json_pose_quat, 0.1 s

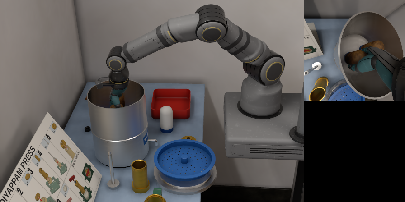R 527 72 939, -24 43 -87, 41 -77 -49, 51, tips 16 37 104, 17 102 98, 2 100 104. Base. Camera 237 1311 1780, 12 -84 -53, -99 -11 -5
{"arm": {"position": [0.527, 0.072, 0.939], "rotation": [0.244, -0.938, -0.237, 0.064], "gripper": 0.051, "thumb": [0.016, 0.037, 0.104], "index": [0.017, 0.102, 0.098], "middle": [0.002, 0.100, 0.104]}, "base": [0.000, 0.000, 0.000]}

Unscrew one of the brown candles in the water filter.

{"arm": {"position": [0.519, 0.061, 0.939], "rotation": [0.217, -0.823, -0.508, 0.132], "gripper": 0.036, "thumb": [0.018, 0.061, 0.091], "index": [0.017, 0.097, 0.101], "middle": [0.003, 0.085, 0.108]}}
